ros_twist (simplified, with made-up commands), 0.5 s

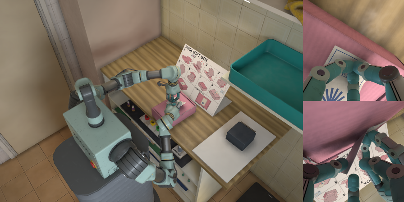R 552 61 917, 81 44 -38, 9 55 83, 20, tips 0 -18 147, 15 9 147, -15 9 146. L 583 133 887, 1 -1 -100, 53 85 0, 0, tips 0 6 146, 5 -3 146, -5 -3 146. Base. Camera -193 -695 2191, 39 53 -76, 77 -63 -5

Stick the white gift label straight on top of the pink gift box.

right_twist: {linear: {x: 0.000, y: -0.003, z: 0.000}, angular: {x: 0.00, y: 0.00, z: 0.00}}
right_gripper: {position: 0.019}
right_thumb: {thumb_x: 0.000, thumb_y: 0.000, thumb_z: 0.000}
right_index: {index_x: 0.000, index_y: 0.000, index_z: 0.000}
right_middle: {middle_x: 0.000, middle_y: 0.000, middle_z: 0.000}
left_twist: {linear: {x: 0.000, y: 0.000, z: 0.000}, angular: {x: 0.00, y: 0.00, z: 0.00}}
left_gripper: {position: 0.027}
left_thumb: {thumb_x: 0.000, thumb_y: 0.000, thumb_z: 0.000}
left_index: {index_x: 0.000, index_y: 0.000, index_z: 0.000}
left_middle: {middle_x: 0.000, middle_y: 0.000, middle_z: 0.000}
cmd_vel: {linear: {x: 0.000, y: 0.000}, angular: {z: 0.000}}
